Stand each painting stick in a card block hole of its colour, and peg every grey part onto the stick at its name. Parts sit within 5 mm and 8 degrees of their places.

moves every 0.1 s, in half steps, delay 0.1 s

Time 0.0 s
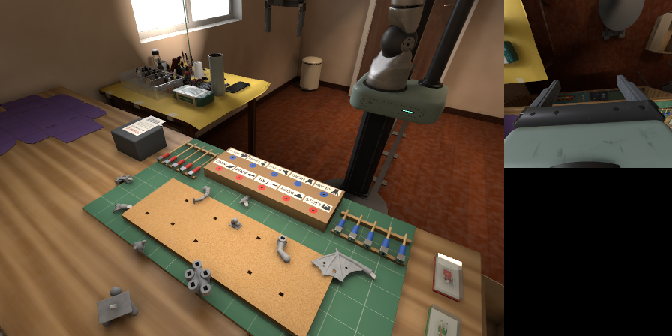C537 R524548501500600500583500445110e610462508

hold
B505500500
B518500500
B534500500
B542500500
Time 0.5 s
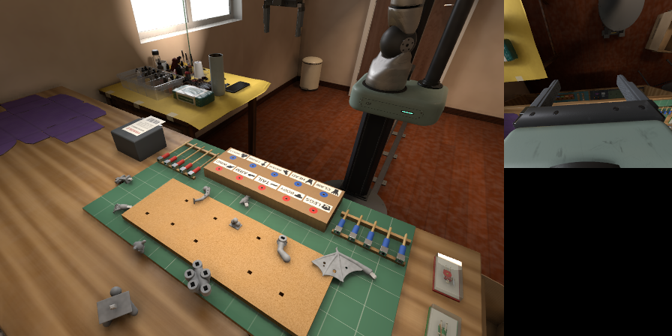C537 R521548497500600500583500445110e608462506

B540500500
B528500500
hold
hold
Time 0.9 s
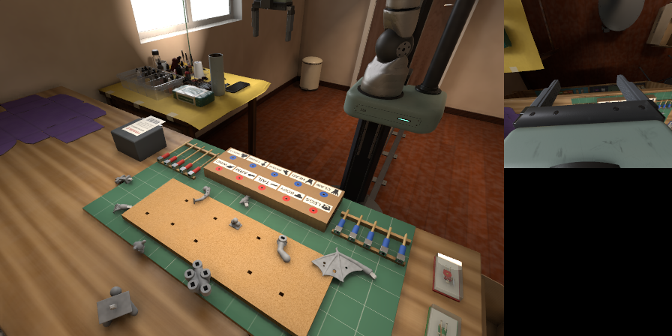C537 R513548484500600500583500445110e599462492

hold
hold
hold
hold
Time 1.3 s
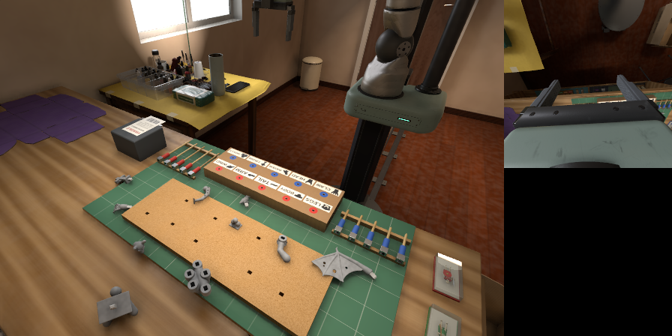C537 R513548485500600500583500445110e599462492

hold
hold
R500504500
R500516500e500516500
R500534500e500534500
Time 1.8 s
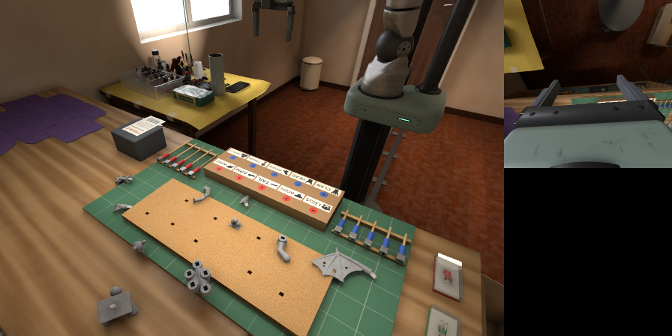C537 R513548485500600500583500445110e599462492

R500546500e500542500
R500550500e498542499
R500546500e498542500
R500542500e500542500
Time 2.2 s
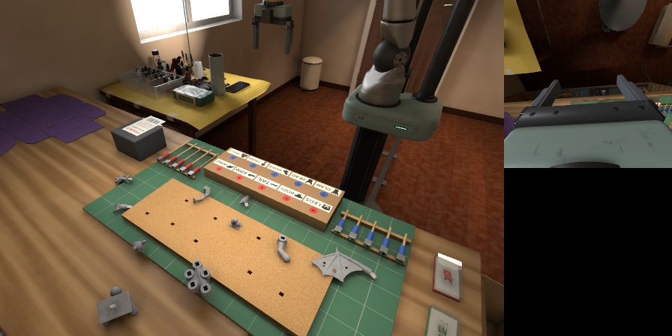C537 R513559485500600500583500445110e599470492

R500538500e500540500
R500538500e500540500
R500538500e500540500
R500530500e502540501
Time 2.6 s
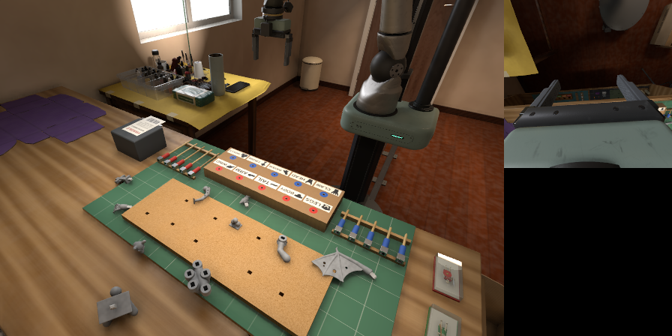C537 R513568485500600500583500445110e599479492

R500516500e504528501
hold
hold
hold
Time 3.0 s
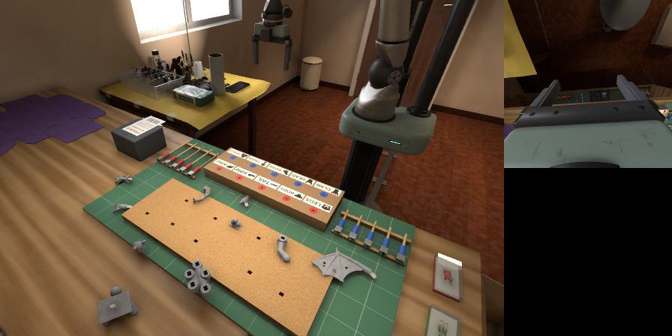C537 R513570485500600500583500445110e600485492

hold
R493506489500500500460
R483512475500500500460
R472520455500500500460
